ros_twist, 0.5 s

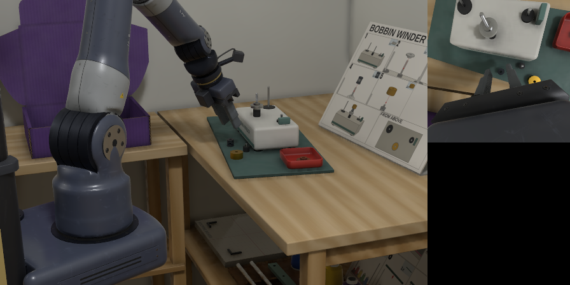R 518 129 871, 47 -1 -88, -3 -100 -1, 33. Base. Camera -562 -1095 1337, 61 73 -30, 76 -65 -2

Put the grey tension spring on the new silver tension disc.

twist: {linear: {x: -0.001, y: 0.001, z: -0.026}, angular: {x: 0.00, y: 0.00, z: 0.00}}
gripper: {position: 0.033}
cmd_vel: {linear: {x: 0.000, y: 0.000}, angular: {z: 0.000}}
